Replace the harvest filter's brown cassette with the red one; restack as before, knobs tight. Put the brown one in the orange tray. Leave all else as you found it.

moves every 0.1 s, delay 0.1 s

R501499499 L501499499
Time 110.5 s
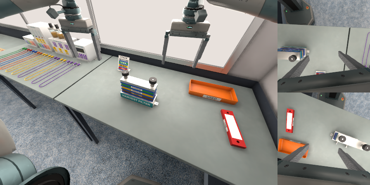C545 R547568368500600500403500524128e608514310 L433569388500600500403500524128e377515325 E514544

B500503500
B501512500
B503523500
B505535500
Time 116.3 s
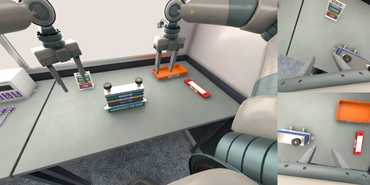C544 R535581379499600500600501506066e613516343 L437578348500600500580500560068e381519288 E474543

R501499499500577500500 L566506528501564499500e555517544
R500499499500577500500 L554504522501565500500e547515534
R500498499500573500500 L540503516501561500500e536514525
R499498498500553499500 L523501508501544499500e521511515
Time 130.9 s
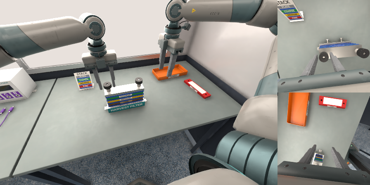C544 R535581378500600500539500408066e612511341 L461591359500600500598500521053e397529302 E474543

L499500498500543500500
L499499499500510500476
L500499498500474500500e501495499
L499499499500447500500
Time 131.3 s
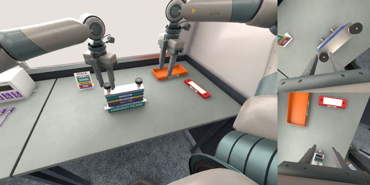C544 R535581378500600500539500408066e612511341 L461591359500600500594500467039e397532303 E474543

L499499499500432500500
L499499499500426500500e503487498
L499499499500425500500
L499498499500424500500
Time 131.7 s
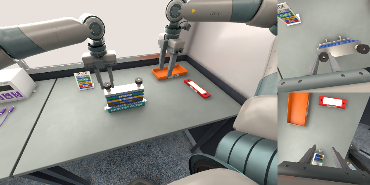C544 R535581379500600500539500408066e612511341 L461591359500600500595500531038e397529302 E474543

L499498499500424500500e504487498
L499498499500424500500
L499498499500424500500e506485498
L499498499499424500500
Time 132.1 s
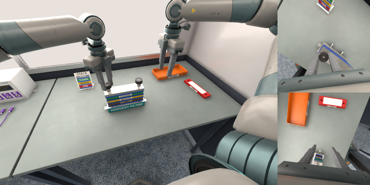C544 R535581379500600500539500408066e612511341 L461591359500600501529500596038e398523301 E474543

L499498499499424500500e508483498
L499498499499424500500
L499498499499423500500
L499498498499422500500e509482497
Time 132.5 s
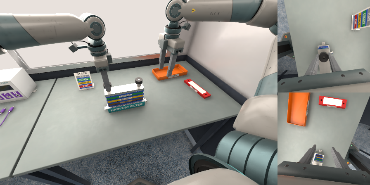C544 R535581379500600500539500408066e612511341 L461591359500600501457499590038e399519300 E474543

L499498498499421500500
L499498498499421500500e511480496
L499498498499420500500
L499498498499420500500e512480496
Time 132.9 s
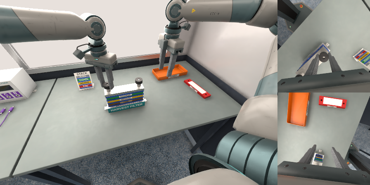C544 R535581379500600500539500408066e612511341 L461590359499600500401499514038e402511298 E474543

L499498498499420500500
L499498498500421500500e515478495
L499498498500421500500
L500498499500420500500e518478494
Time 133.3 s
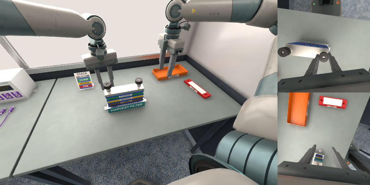C544 R535581378500600500539500408066e612511341 L461591359500600500427499431038e406504296 E474543

L500498499500420500500e521477494
L500498499500423500500
L500498499500443500500
L499498499500467500500
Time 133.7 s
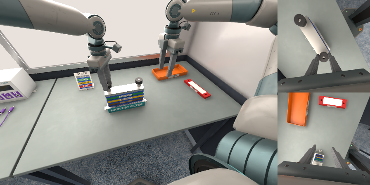C544 R535581379500600500539500408066e612511341 L461590359500600500497500400038e411498294 E474543

hold
hold
hold
hold
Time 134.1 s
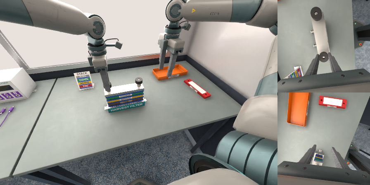C544 R535581379500600500539500408066e612511341 L461590359500600500525500403038e413495293 E474543

L500498499500524500515e496508504
L500498499500549500500
L500498499500569500500e484522508
L499500498500576500500
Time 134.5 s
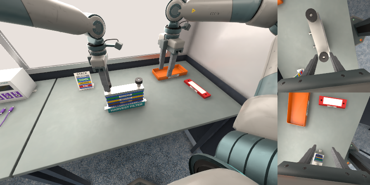C544 R535581379500600500539500408066e612511341 L461590359500600500495500400053e410499294 E474543

L499500498500578500500e484526509
L499500498500579500500
L500499498500579500500e487525508
L500499498500579500500
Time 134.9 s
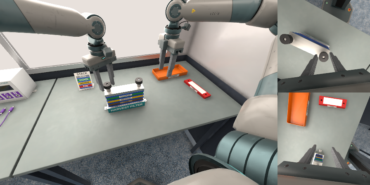C544 R535581378500600500539500408066e612511341 L461590359500600500420499440053e405507297 E474543

L499499499500579500500e491523507
L499500499500579500500
L499500499500579499500e493521506
L500499499500579500500
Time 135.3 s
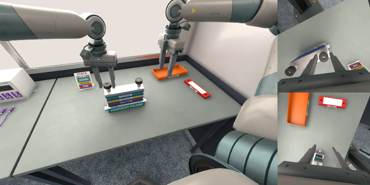C544 R535581378500600500539500408066e612511341 L461590359499600500401499514053e402512298 E474543

L499499499501579500500
L500499498501578500500e495520506
L499499498500577500500
L499499498500576500500e497517505
